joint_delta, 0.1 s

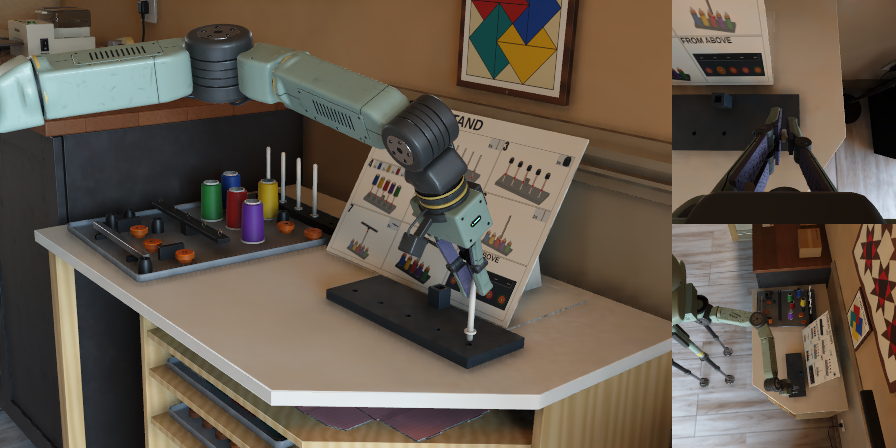R joints 17 98 100 77 110 83 89, 699 -504 109, 50 -3 -87, -10 -100 -2, 6. Torso joints 603. Base. Camera -231 -1182 538, 67 68 -30, 72 -69 2

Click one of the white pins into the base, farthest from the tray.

R501494505500505495496494 B500500500
